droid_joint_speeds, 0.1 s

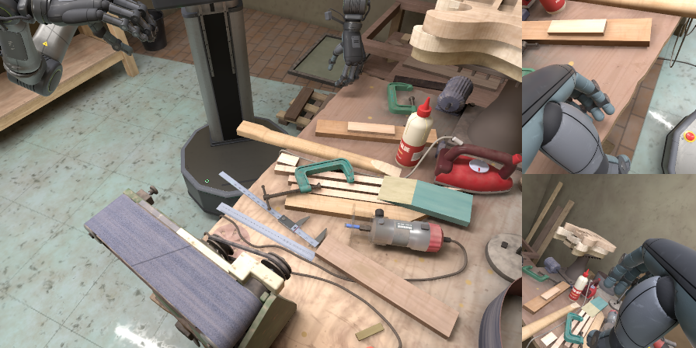R joints 39 39 115 106 -82 -18, 528 -166 1144, -5 55 -84, 15 83 53, 63, tips 18 15 148, 25 96 149, 5 96 149, -15 97 145, -33 98 130. L joints -44 55 137 40 -56 43, 198 414 753, -24 -32 -92, -94 -17 31, 60, tips 18 -17 148, 25 -95 149, 5 -95 149, -15 -96 145, -33 -97 130. Torso joints 721. Camera 1290 10 1495, -66 5 -75, 16 99 -7

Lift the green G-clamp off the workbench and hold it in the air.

[0.02, -0.22, -0.11, -0.15, -0.10, -0.25, 0.45, 0.000, 0.000, 0.000, 0.000, 0.000, 0.000, 0.000, 0.000, 0.000, 0.000, 0.000, 0.000, 0.000, 0.000, 0.000, 0.31, 0.05, -0.05, -0.42, -0.50, 0.78, 0.47, 0.000, 0.000, 0.000, 0.000, 0.000, 0.000, 0.000, 0.000, 0.000, 0.000, 0.000, 0.000, 0.000, 0.000, 0.000, 0.000]
